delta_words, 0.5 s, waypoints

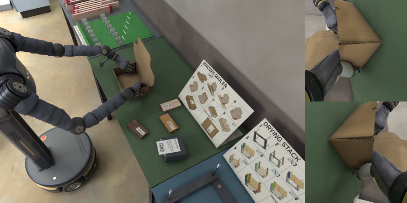R -58 1109 936, 68 71 20, -27 -2 96, 7, tips 17 38 124, 20 61 124, 4 60 125, -13 60 123, -27 61 109. L -159 1109 1163, 61 71 36, -51 1 86, 7, tips 17 -40 124, 21 -61 125, 4 -62 124, -13 -64 122, -27 -66 109. Base. Camera 1933, 0 79 61, 100 0 0

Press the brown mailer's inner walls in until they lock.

R right 2 down 20 near 1 tipaway 1 ccw 2 tipright 1 close 7t500503499i500499500m500498500r500499499l500499500 L right 1 down 20 away 2 cw 2 tipright 1 close 7t500497499i500500500m500501500r500501499l500500500 B500500500
